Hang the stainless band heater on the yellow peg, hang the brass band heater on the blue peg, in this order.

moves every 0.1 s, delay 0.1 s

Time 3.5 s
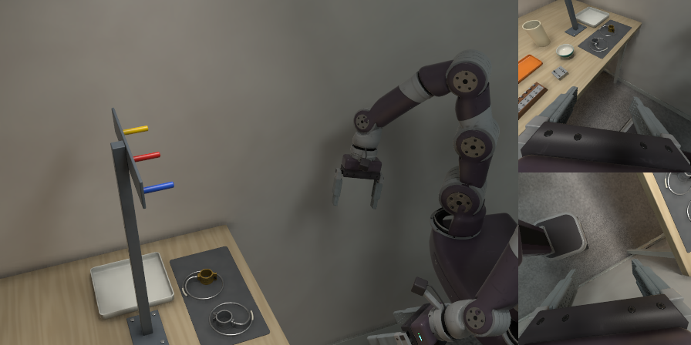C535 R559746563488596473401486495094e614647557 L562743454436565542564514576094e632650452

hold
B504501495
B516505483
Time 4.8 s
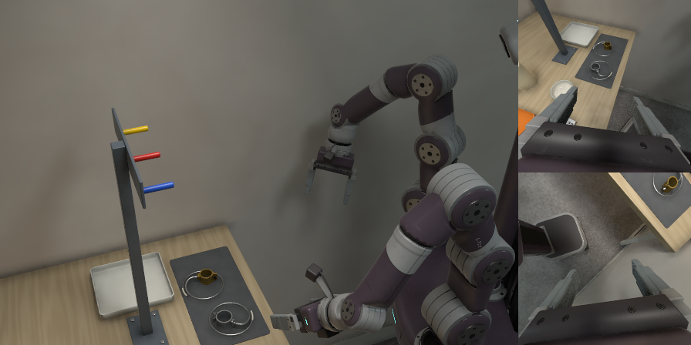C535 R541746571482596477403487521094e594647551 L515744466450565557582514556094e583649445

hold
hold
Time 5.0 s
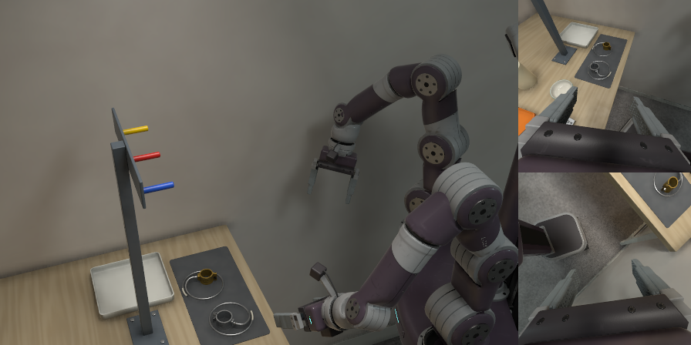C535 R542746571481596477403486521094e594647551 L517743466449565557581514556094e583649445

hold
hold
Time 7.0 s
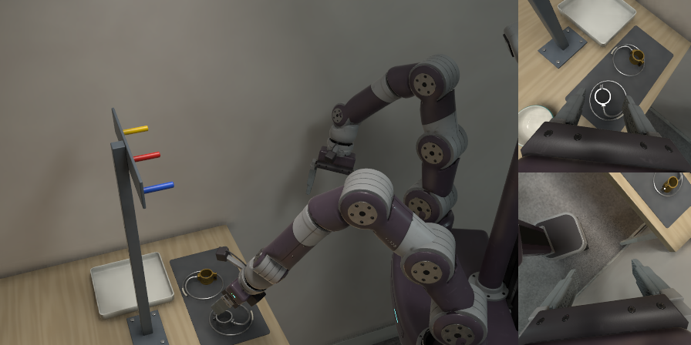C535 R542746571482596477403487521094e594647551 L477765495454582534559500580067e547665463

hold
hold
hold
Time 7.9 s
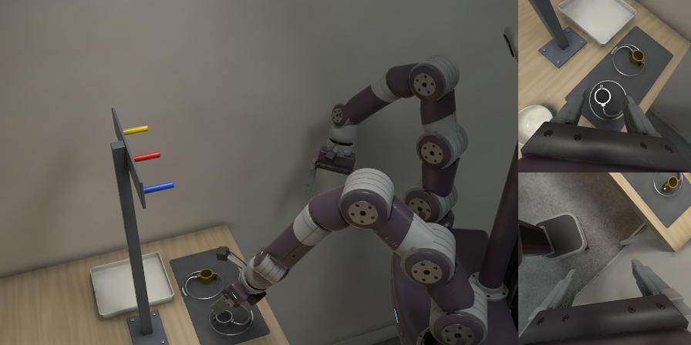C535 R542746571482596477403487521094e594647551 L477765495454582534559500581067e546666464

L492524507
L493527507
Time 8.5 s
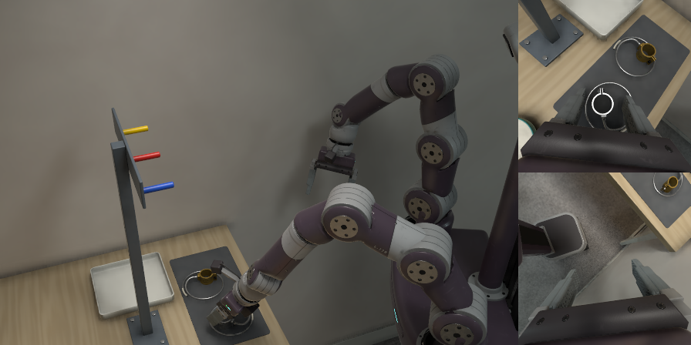C535 R542746571482596477403487521094e594647551 L473780499454582534559500580067e540678467

hold
hold
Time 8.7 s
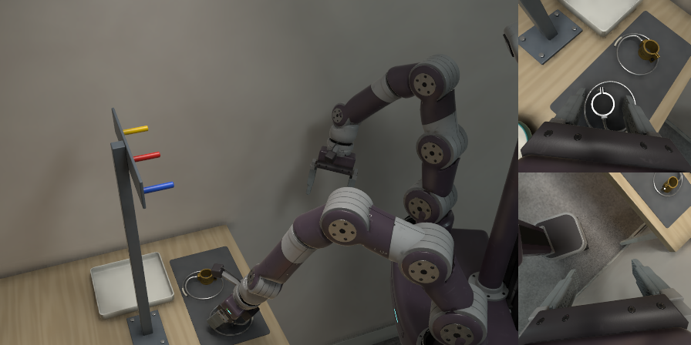C535 R542746571482596477403487521094e594647551 L473782499454582534559500580067e539679467

L500499500
L500499500500500500460
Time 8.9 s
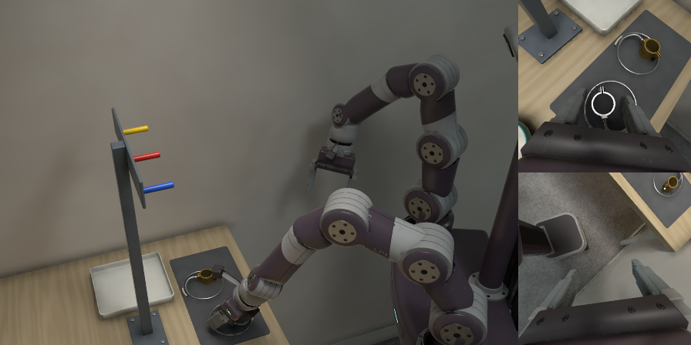C535 R542746571482596477403487521094e594647551 L473782498454582534559500580067e540679467

L501499500500500500460
L501499499500500500460
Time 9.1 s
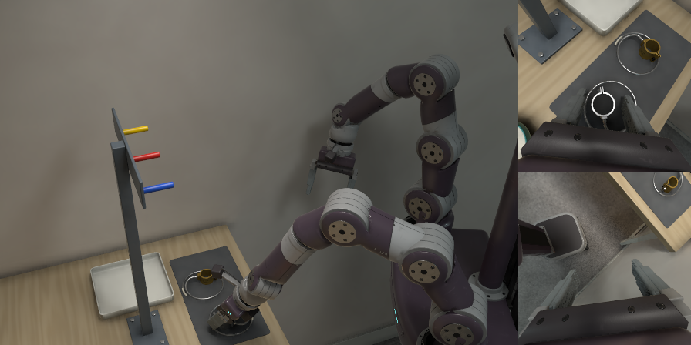C535 R542746571482596477403487521094e594647551 L473782499454582534559500580040e539679467

L501499499500500500490
L501499499500500500490
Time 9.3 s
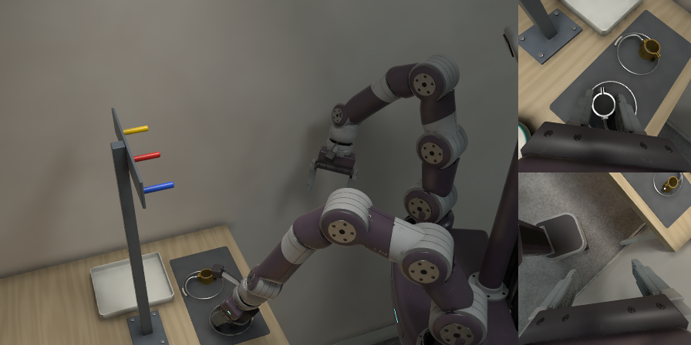C535 R542746571482596477403487521094e594647551 L473782499454582534559500580040e539679467

L501499500500500500490
hold
hold
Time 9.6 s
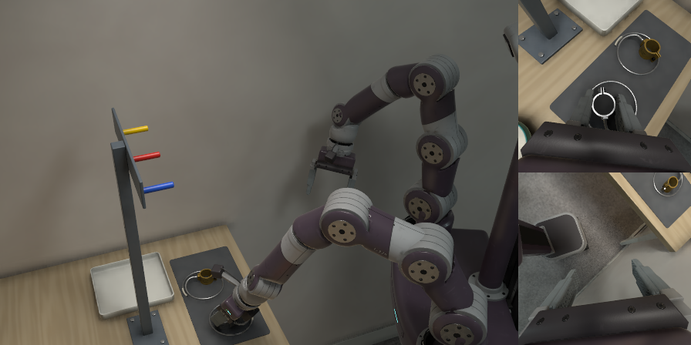C535 R542746571482596477403487521094e594647551 L473782499454582534559500580040e539679467

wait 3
L500490499498502502500
L500478499496504505500
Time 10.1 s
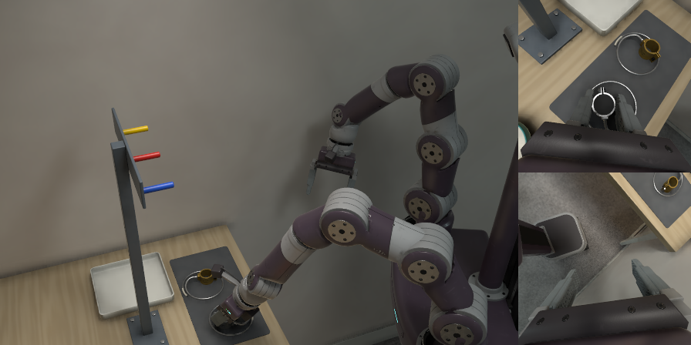C535 R542746571482596477403487521094e594647551 L473782499454582534559500580040e539679467

L500465500493506508500
L500457501491507510500
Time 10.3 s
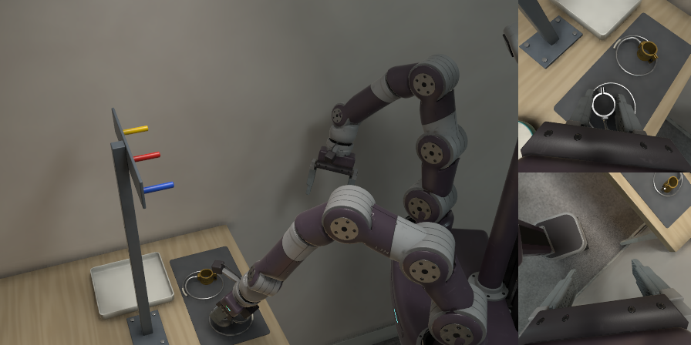C535 R541746571482596477403487521094e594647551 L473776498452581532562506578040e544674467

L500451502490508512500
L499450503490509513500
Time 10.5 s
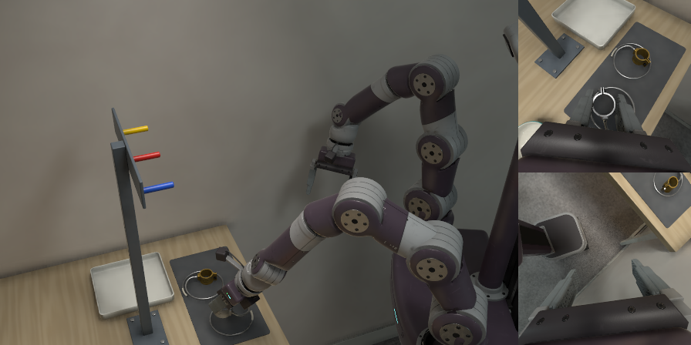C535 R542746571482596477403487521094e594647551 L473767499447580529565517574040e549669466

L499449505490509513500
L499449506491508514500
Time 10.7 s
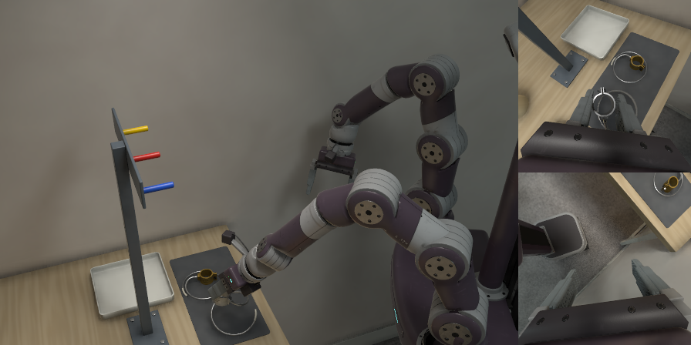C535 R542746571482596477403487521094e594647551 L472759499443577527567525570040e552666466

L499450508491507514500
L499449509491507515500
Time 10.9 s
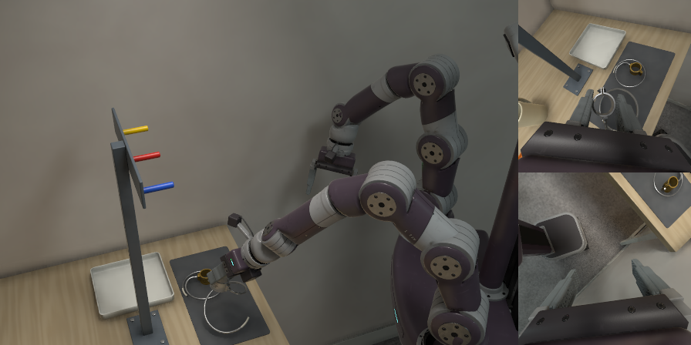C535 R541746571482596477403487521094e594647551 L472749501437573526568537563040e558662466

L499450510492507515500
L499450511492507516500
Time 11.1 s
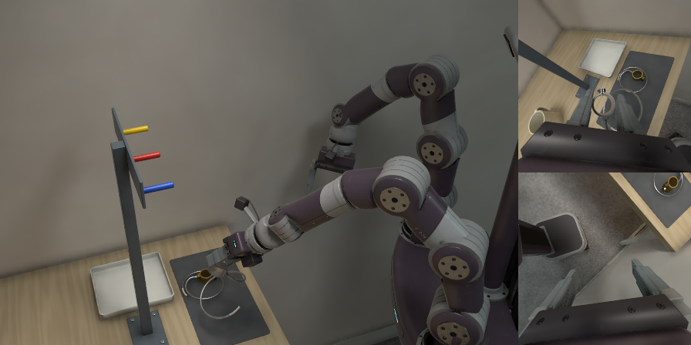C535 R542746571482596477403487521094e594647551 L472738503431568524567548557040e563659465

L498450513493506516500
L498450515493506517500
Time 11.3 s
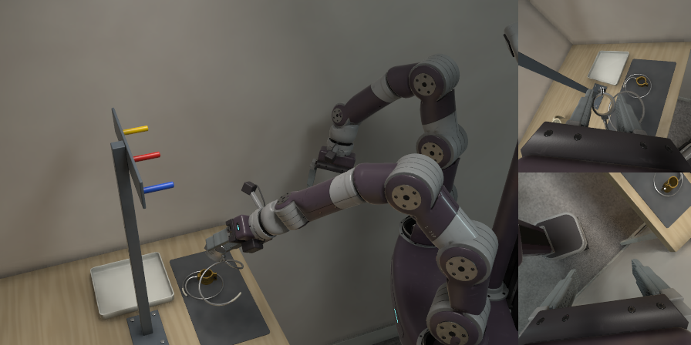C535 R542746571482596477403487521094e594647551 L471728505425561524563559551040e568657464

L498449516493506517500
L498449517494505517500
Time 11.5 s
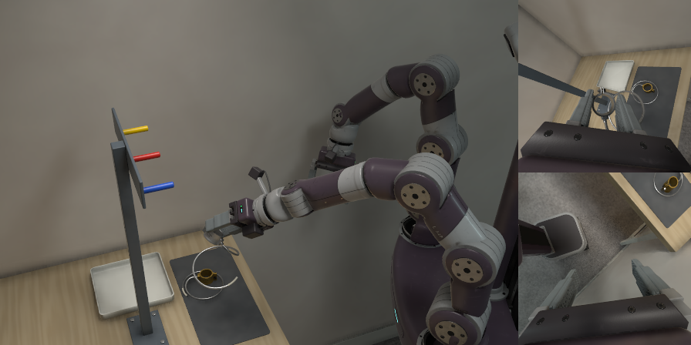C535 R542746571482596477403487521094e594647551 L471718508419553524558568545040e572656464

L498449519495505517500
Re500499500 L497451521495505518500e507505501
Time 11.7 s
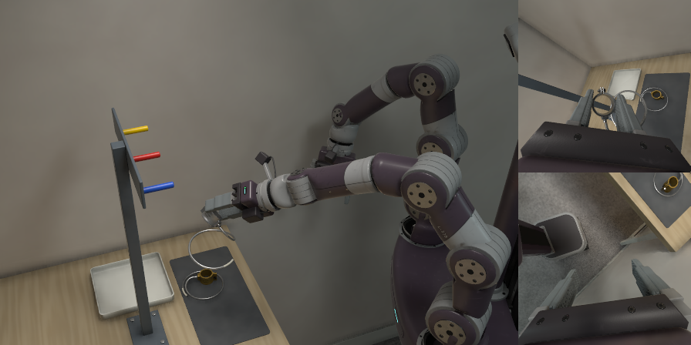C535 R542746571482596477403487521094e594647551 L470707512414544524551577539040e575656463

L496450521496504518500e503506503
L495450522496503518500e501505505
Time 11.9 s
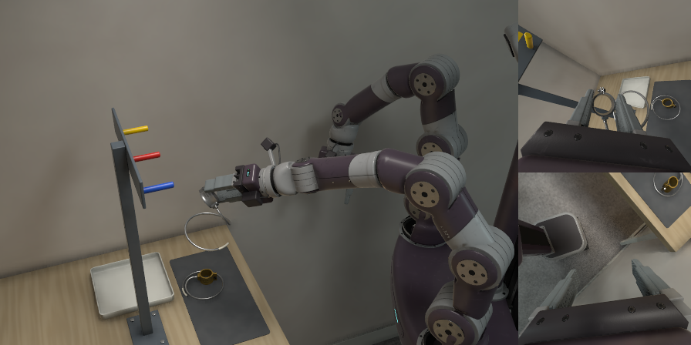C535 R542746571482596477403487521094e594647551 L469697516410535526542584534040e576656464

L493450523497502519500
L490452522497502519500
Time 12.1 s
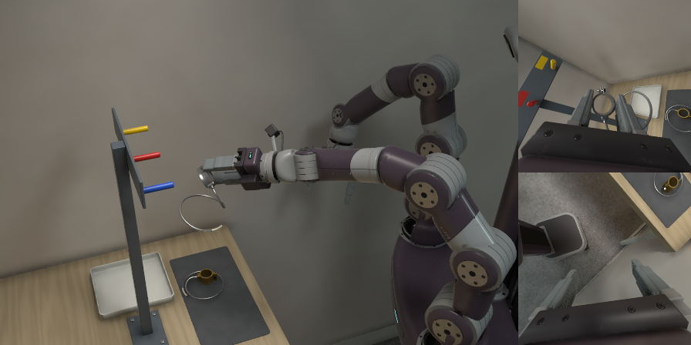C535 R542746571482596477403487521094e594647551 L468684522406521527529591529040e576658466

L485453520498501519500
L480456516499499519500
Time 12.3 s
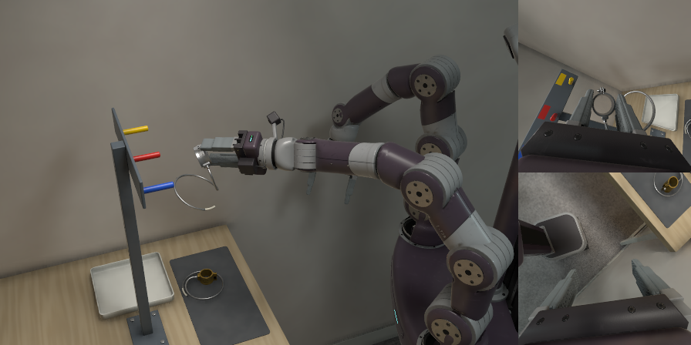C535 R542746571482596477403487521094e594647551 L466677525404512527520594527040e575658467

L477465509499497517500
L476475502499496514500
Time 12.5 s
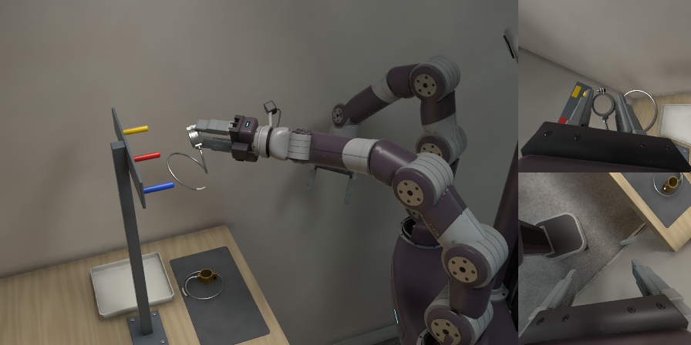C535 R542746571482596477403487521094e594647551 L462667529404500526507596526040e571661470

L481484498499496510500
L487491495499497506500
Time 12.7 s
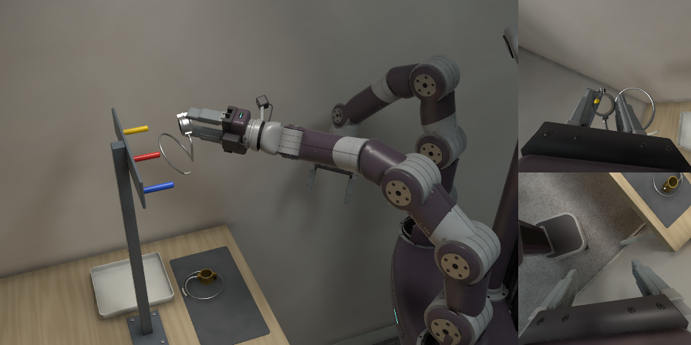C535 R542746571482596477403487521094e594647551 L457662530403491524497597525040e567663473

L494495496500499503500
L499498497
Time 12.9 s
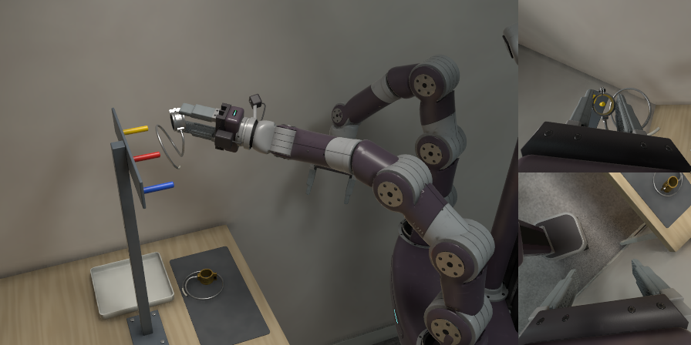C535 R541746571482596477403487521094e594647551 L453660529403486521491597524040e564665475

hold
hold
